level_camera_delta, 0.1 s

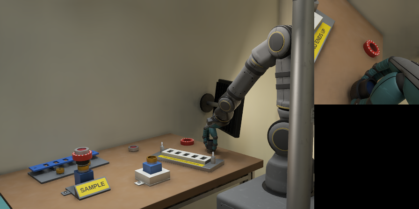R 191 400 1256, 0 100 0, -39 0 92, 33, tips 13 16 104, 18 61 105, 3 62 106. Base. Camera 428, -1 18 98, 100 4 0

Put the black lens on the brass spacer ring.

R489452490500486500486t502520495i499487497m500491498 B500500500
